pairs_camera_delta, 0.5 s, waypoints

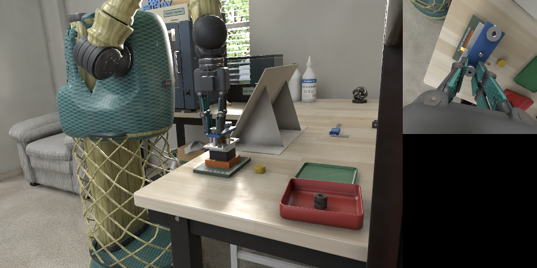R 34 -23 798, 6 97 23, 95 2 -30, 20. Camera 1054, -6 -97 -23

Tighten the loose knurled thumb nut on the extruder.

position x=+1 y=-1 z=+0 rotation rx=+3.1 ry=+50.1 rz=+11.9 grip=-20
